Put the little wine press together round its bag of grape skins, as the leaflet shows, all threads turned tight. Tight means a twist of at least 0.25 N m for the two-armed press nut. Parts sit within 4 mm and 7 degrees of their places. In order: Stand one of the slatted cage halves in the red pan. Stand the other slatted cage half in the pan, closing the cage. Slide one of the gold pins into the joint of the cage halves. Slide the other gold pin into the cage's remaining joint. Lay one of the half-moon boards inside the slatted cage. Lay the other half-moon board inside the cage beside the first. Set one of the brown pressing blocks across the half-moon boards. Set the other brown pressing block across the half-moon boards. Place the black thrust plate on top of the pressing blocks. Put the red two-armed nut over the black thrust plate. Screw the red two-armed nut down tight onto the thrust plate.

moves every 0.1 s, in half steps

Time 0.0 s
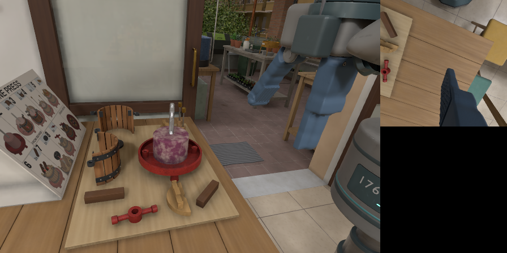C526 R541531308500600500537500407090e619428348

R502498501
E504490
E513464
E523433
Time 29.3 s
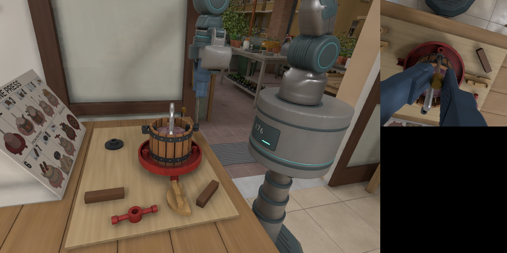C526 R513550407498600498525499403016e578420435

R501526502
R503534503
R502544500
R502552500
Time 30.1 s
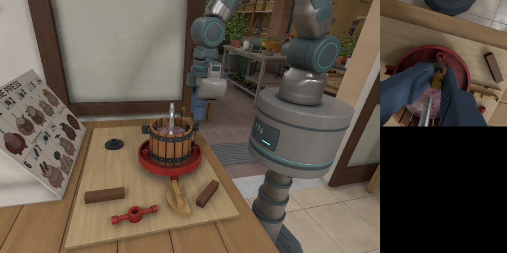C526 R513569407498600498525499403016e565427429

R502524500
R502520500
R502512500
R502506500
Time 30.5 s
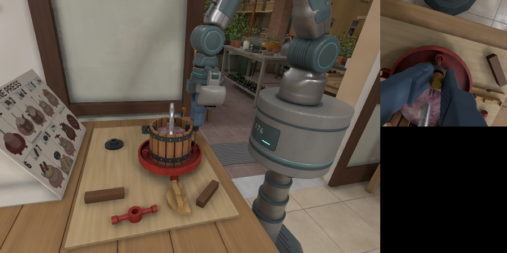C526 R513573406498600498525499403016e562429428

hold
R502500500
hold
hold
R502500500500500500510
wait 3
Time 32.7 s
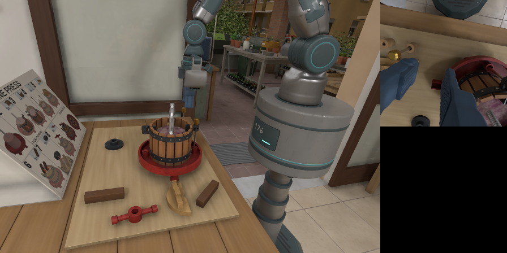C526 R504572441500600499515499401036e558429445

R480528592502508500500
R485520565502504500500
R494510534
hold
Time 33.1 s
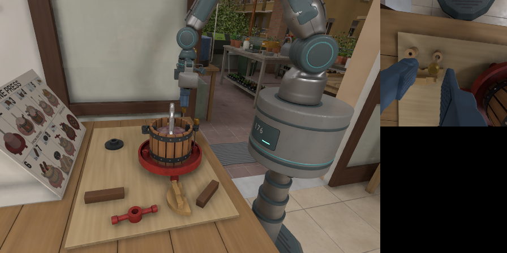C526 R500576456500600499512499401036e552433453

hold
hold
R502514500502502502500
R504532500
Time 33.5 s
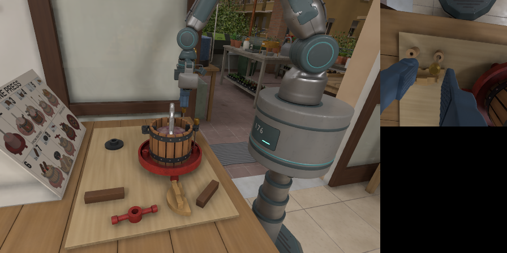C526 R501578456500600500511500401036e551433453

R504538502
R504530504
R502516502
hold
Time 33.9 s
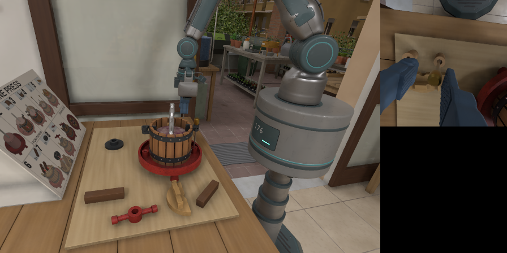C526 R501585457500600500511500401036e547437454

hold
R502496498502500500473
hold
hold
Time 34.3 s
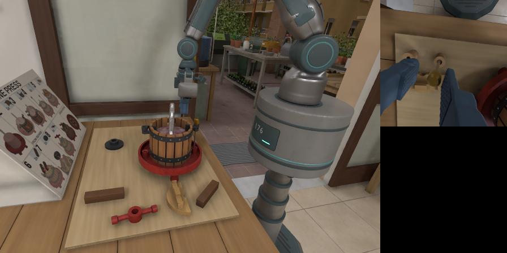C526 R501585457500600501511501401029e547437453

hold
hold
hold
hold
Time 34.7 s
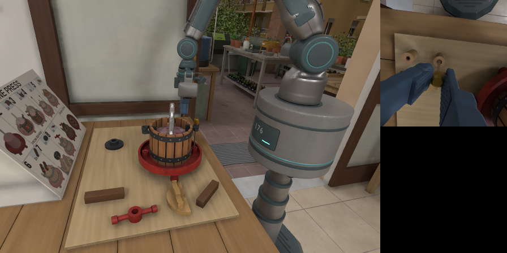C526 R501585456500600501511501401016e547437453

hold
R502472500
R502446500
R504430498
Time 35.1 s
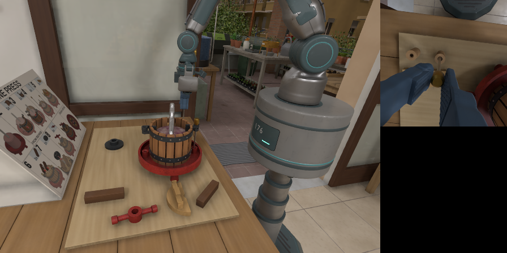C526 R501578456499600501511501401016e551434453

R502428496
R494422483
R487418468500498500500
R479418450500496500500
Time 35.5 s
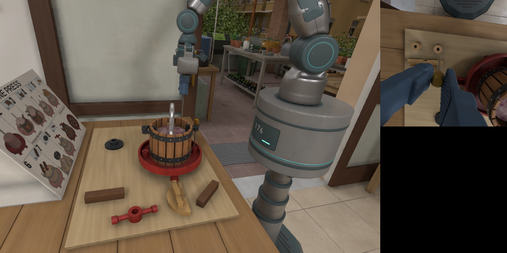C526 R499561452499600501512501401016e562427451

R471418434500496500500
R465424419500496500500
R461430410498494500500
R458444404498492500500
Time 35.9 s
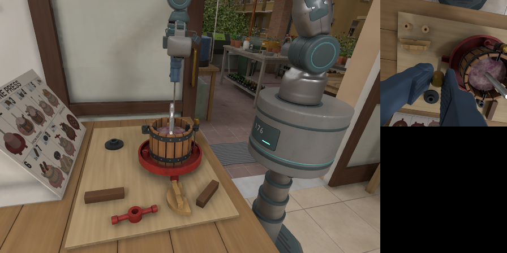C526 R490545434499600501516501401016e567424444

R454456398498492500500
R452474395498494500500
R452486394498494500500
R453502395500492502500
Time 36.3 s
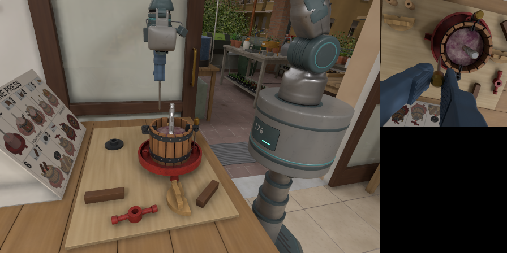C526 R480540411500600501521501402016e560428435

R457512400500492502500
R466516421
R477514447498496501500
R491506475
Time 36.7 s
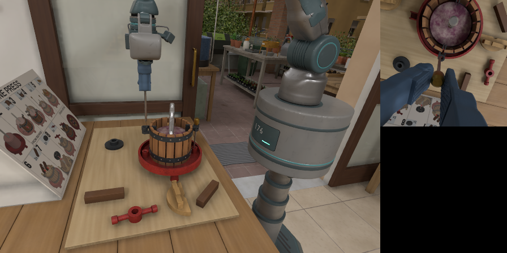C526 R473544396500600501525501403016e552436426

hold
R501498502
hold
hold
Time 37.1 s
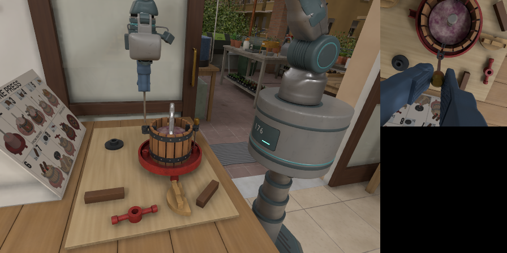C526 R473544396499600501525501403016e552436426

hold
hold
R503496503
hold
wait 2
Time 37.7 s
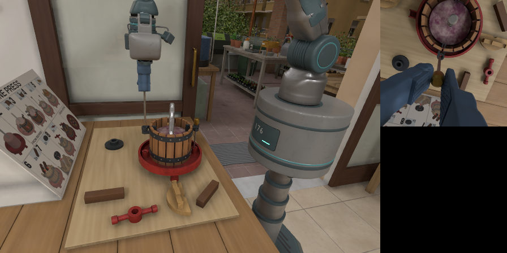C526 R473544396499600501525501403016e552436426

R500506502498500500500
R500512502494500499500
R500516502
R501516502
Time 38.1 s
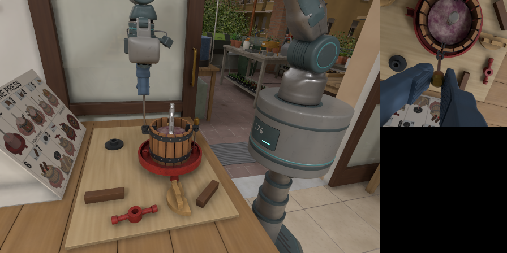C526 R472547396500600498525498403016e551437427

R502516500
R502518500
R502526500
R502534500
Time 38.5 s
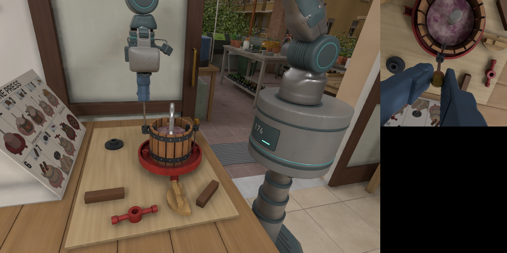C526 R472553396500600498525498403016e549438426

R502544500
R502550500
R504554501
R504550501
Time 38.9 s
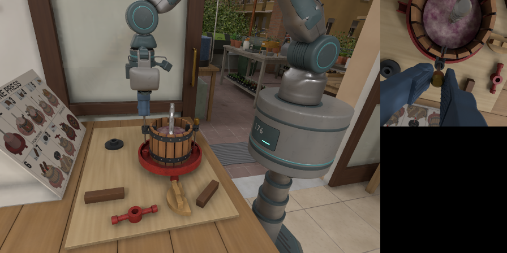C526 R472564396500600498525498403016e544443424

R504542499
R502532499
R502526500
R502520500
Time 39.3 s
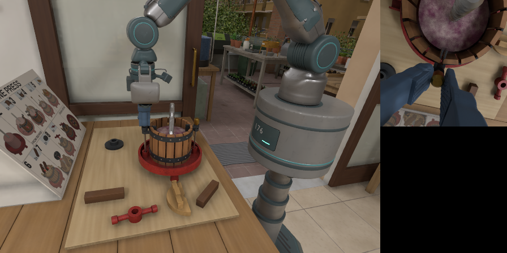C526 R472572396500600498525498403016e541446423

R502512500
R502506500
hold
hold
R502498500500500500510
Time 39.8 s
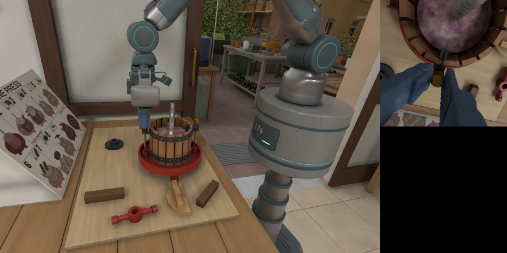C526 R472573396500600498525498403016e540447423

hold
hold
hold
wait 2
R502476500
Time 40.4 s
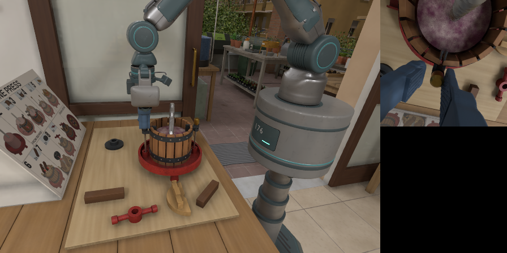C526 R472573396500600498525498403026e540447423

R504456501500500500540
R507448514498500500540
R510456533498498500540
R513480563496496499537
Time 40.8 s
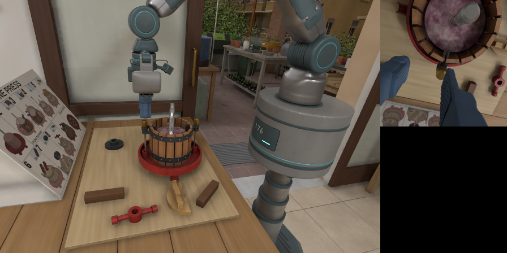C526 R473564399500600497525497403061e544442426

R516506589494496499500
R519530607493496496500
R522544610493494496500
R521554608494494498500
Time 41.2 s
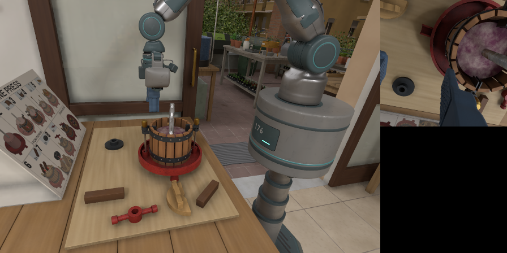C526 R476570420502600492529492405073e543440437

R521558604494496498500
R521564601494496498500
R521570599494494498500
R520572593496494499500
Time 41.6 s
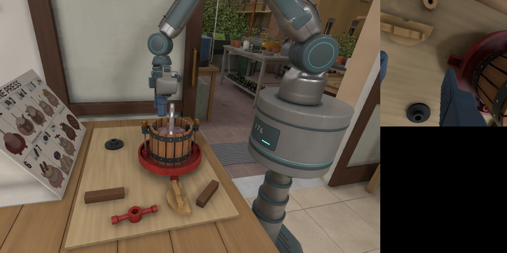C526 R480584443504599487533486406073e537446450

R519570585496496499500
R515556567498498499500
R511538546498498499500
R507518522
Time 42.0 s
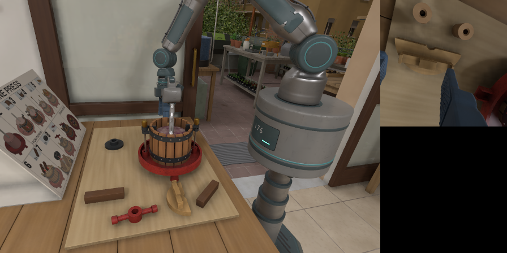C526 R483597458506599484535483408073e531454461

hold
R503496499
R503496499
hold
hold
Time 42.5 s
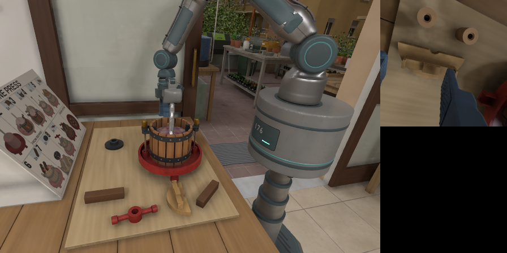C526 R483598459506599484535483408073e531454462

hold
R503496497
hold
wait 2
R501518503
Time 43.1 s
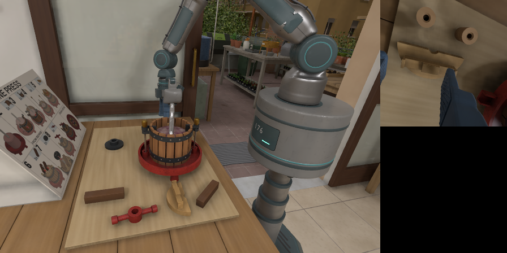C526 R483598459506599484535483408073e531454461

R500536504501500503475
R501528503
R502506501
hold
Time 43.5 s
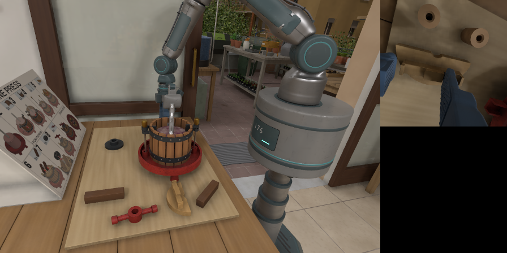C526 R483603459505599485535484408055e528458462

hold
hold
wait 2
R503470499
R501444496500502500500
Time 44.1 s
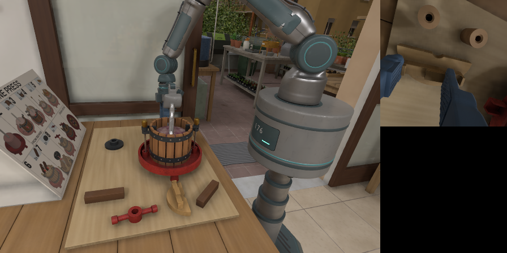C526 R483601459505599485535484408055e529456462

R503426491503508499500
R504418482503516499500
R505412472503526499500
R505410462502536499500
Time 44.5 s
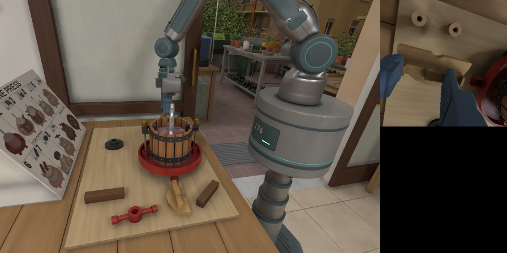C526 R483584456503599486523486404055e539445458

R506408448504550499500
R506406436504562501500
R506414422504574500500
R508428413502586502500
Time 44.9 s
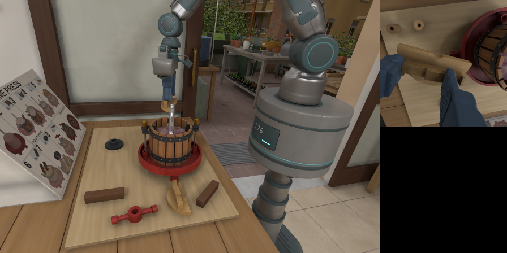C526 R484565443497599489479489403055e552433449

R508454408500592502500
R508476408499592503500
R509496409498590504500
R507508413495586507500
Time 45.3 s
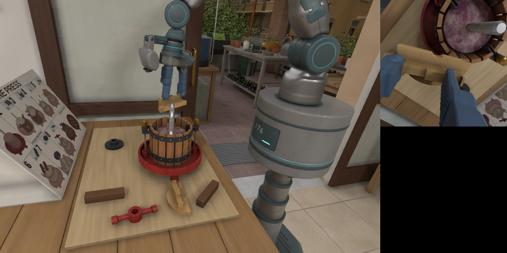C526 R486559423489599494423488438055e559429439

R509512428495572506500
R507512447495554504500
R505508472497532503500
hold
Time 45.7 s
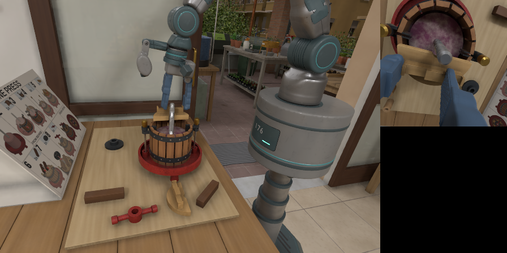C526 R487562411484599497405484474055e559429433

hold
hold
hold
hold
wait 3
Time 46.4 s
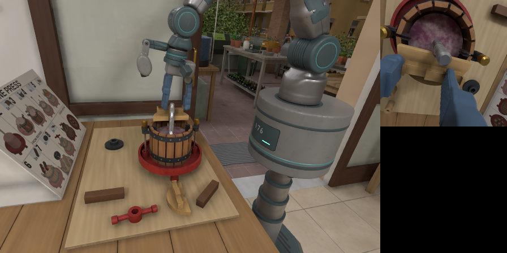C526 R487562411484599496405483475055e559429433

R502504500498500500500
R502514499
R502518499
R502518499
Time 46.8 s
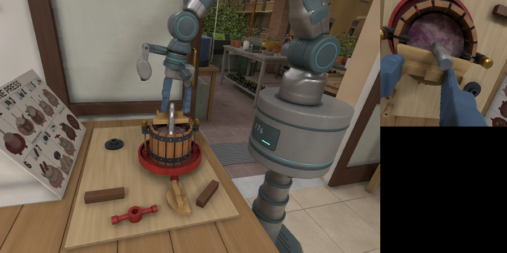C526 R487566410484599496404484475055e557431432

R502520500
R502524500
R502522500
R502520499
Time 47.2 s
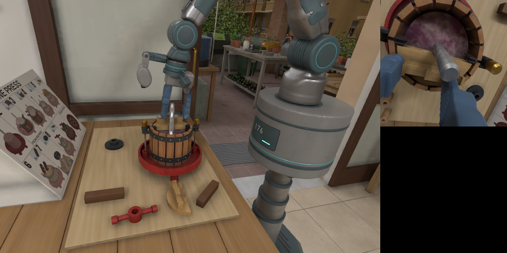C526 R487571410484599496404484475055e554433431

R502512499
R502506500
hold
hold
R502500500500500502510
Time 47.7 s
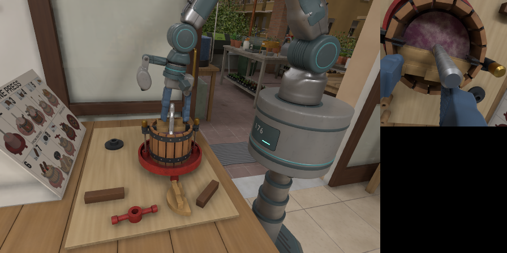C526 R487573410484599496404484475055e553434431

R502500500500500502506
hold
hold
hold
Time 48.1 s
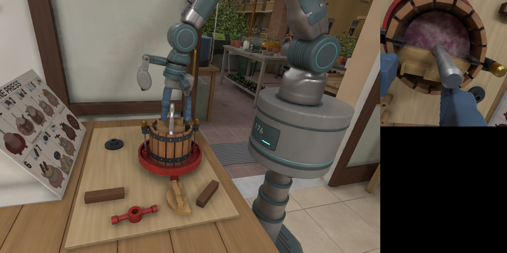C526 R487573410484599496404484475061e553434431

hold
R500478500
R498454500
R499430498500496502500
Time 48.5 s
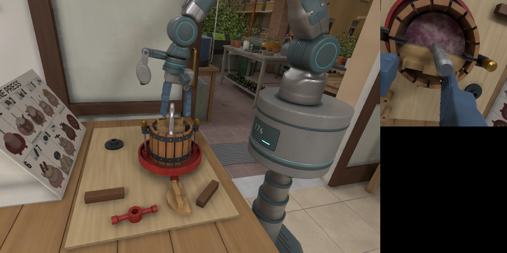C526 R486566410484599496405483475061e555432432

R501420494502490500460
R502416486504476499460
R502418478509460498460
R504434465514440496460
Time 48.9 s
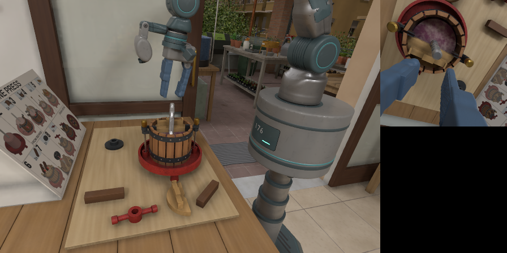C526 R486549406485599497413485453021e565426433

R506456454518422495479
R505482447519408493500
R505502443518402492500
R507518444517400489500
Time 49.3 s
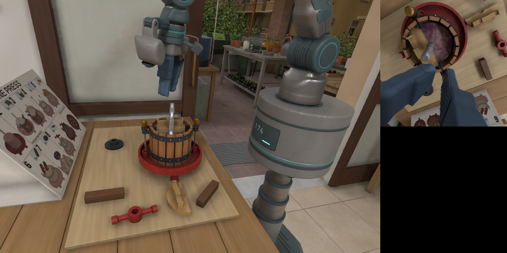C526 R487547395491600503463499407014e564428427

R507530444516400487500
R507544444513398486500
R505556445511398485500
R506570446510400483500
